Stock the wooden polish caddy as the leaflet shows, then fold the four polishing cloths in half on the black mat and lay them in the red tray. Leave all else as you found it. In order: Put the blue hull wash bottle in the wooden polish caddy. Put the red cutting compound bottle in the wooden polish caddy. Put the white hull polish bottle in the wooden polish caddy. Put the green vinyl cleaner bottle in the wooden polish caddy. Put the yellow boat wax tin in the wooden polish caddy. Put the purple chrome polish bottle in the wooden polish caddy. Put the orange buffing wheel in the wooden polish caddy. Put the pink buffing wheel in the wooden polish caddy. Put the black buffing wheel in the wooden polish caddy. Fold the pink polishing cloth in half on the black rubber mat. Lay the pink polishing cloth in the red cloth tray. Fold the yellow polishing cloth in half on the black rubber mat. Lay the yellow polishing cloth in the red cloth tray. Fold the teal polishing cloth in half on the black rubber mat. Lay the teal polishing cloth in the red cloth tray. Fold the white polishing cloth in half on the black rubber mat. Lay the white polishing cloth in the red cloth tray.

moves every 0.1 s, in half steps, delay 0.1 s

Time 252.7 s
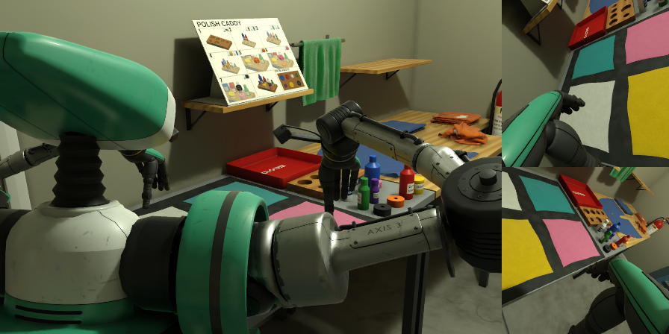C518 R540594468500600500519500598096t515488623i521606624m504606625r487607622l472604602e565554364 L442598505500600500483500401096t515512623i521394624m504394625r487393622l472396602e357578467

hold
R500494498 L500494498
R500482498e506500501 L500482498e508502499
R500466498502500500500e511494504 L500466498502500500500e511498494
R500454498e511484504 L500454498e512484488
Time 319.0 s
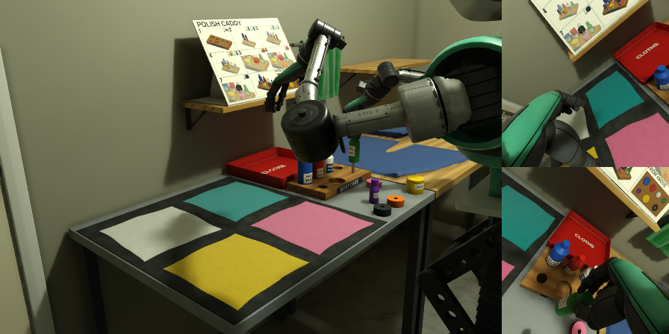C518 R581592615501600500430501572014t516531624i521559625m504561626r488554621l472556609e683555602 L527561557500600500575500434096t515512623i521394624m504394625r488393622l472396602e529555469

R496482558501466503500
R497484559502466501500
R497486559502466501500
R497490559500468500500
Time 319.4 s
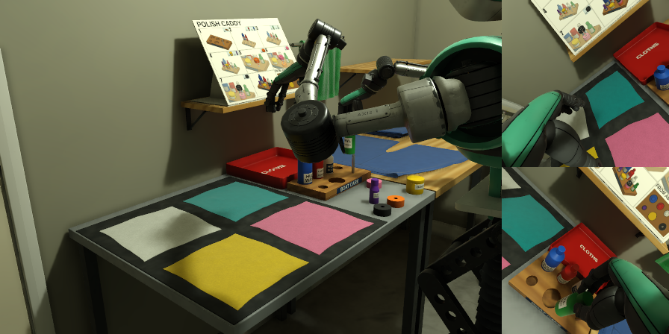C518 R580589628500600500415500552014t516531624i521559625m504561626r488554621l472556609e684553602 L527561557500600500575500434096t515512623i521394624m504394625r487393622l472396602e529555469

R496494561500468500500
R496496561502468501500t499515496m501492497
R498500562502470501500
R498502562500470500500
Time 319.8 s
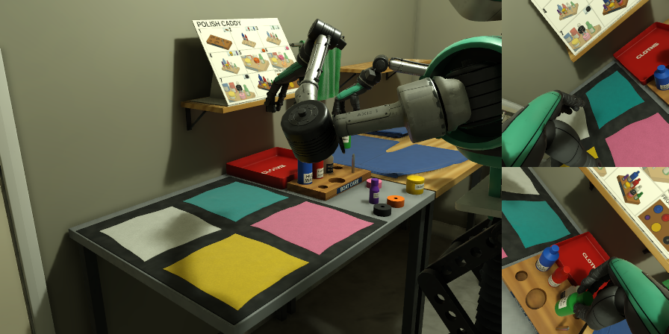C518 R579589641500600500405500531014t516530624i521559625m504561626r488554621l472556609e679554603 L527561557500600500575500434096t515512623i521394624m504394625r487393622l472396602e529555469

R497500563500470500500
R497500563502470501500
R498502562502470501500
R498508555502474501500
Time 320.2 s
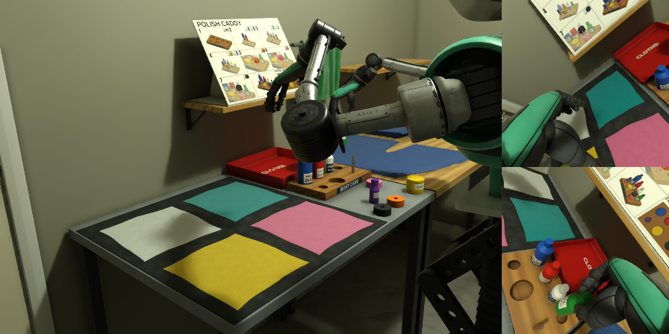C518 R579589653500600499401500512015t515530624i521558625m504561626r488554621l472556609e671553603 L527561557500600500575500434096t515512623i521394624m504394625r487393622l472396602e529555469

R498514546503480499500t501516495m500492496
R500524531503486499500
R501532517500490500500
R501538510
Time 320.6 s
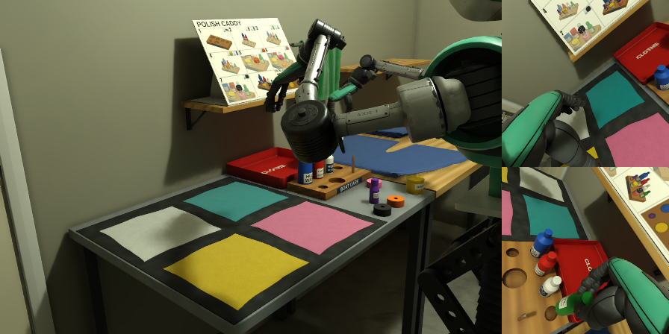C518 R578594661500600499400500497014t516530624i521558625m504560625r488554621l472556609e656551602 L527561557500600500575500434096t515512623i521394624m504394625r488393622l472396602e529555469

R501542503503500499500
R500544500
R500542500
R500538500
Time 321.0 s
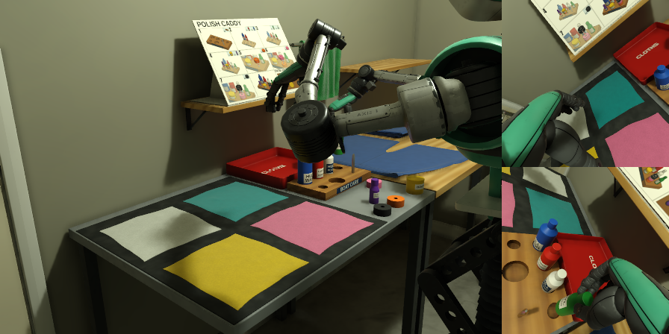C518 R578604662500600500400500497014t516530624i521558625m504560625r488554621l472556609e654554601 L527561557500600500575500434096t515512623i521394624m504394625r487393622l472396602e529555469

R501534498
R500530500
R500528500
R500524500
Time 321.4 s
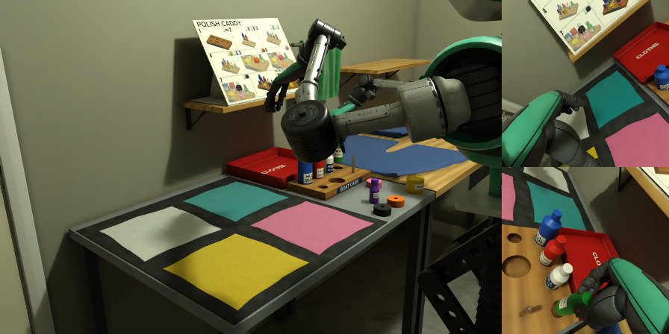C518 R578611662500600500400500497014t516530624i521558625m504560625r488554621l472556609e653557600 L527561557500600500575500434096t515512623i521394624m504394625r488393622l472396602e529555469

R500520500
R500512500
R501508498
hold
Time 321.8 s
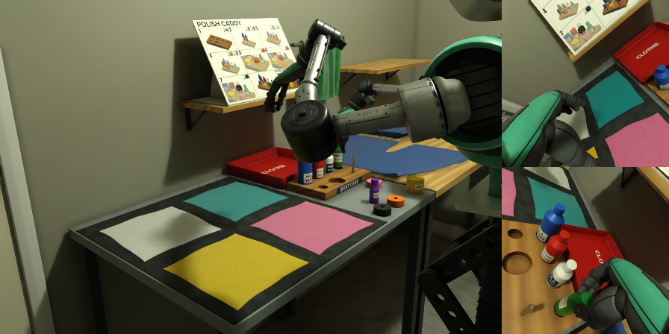C518 R578614662500600500400500497014t516530624i521558625m504560625r488554621l472556609e651557599 L527561557500600500575500434096t515512623i521394624m504394625r487393622l472396602e529555469

hold
hold
hold
R499500502
R499502502
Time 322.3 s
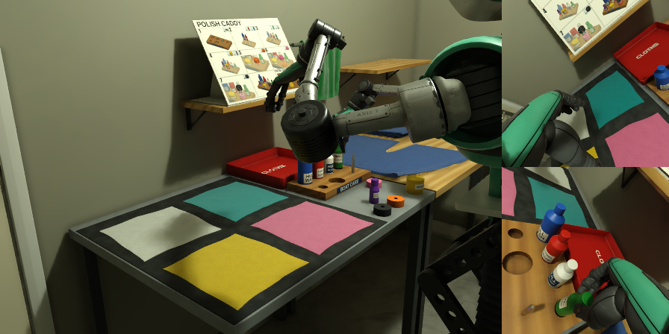C518 R578614662500600500400500497014t516530624i521558625m504560625r488554621l472556609e652558599 L527561557500600500575500434096t515512623i521394624m504394625r487393622l472396602e529555469

R500502500
R500506500
R500508500
R498508499
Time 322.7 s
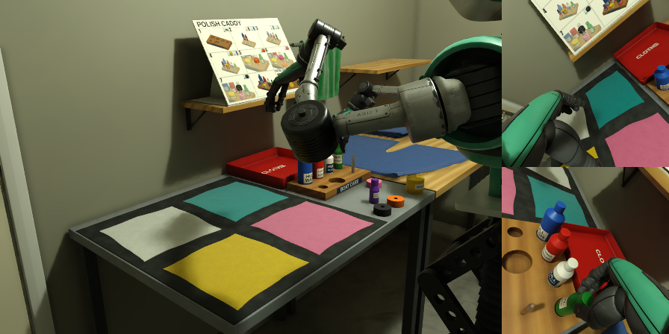C518 R578616662500600500400500497014t516530624i521558625m504560625r488554621l472556609e650558599 L527561557500600500575500434096t515512623i521394624m504394625r487393622l472396602e529555469

R500508500
R501508498
R501504498
R500502500
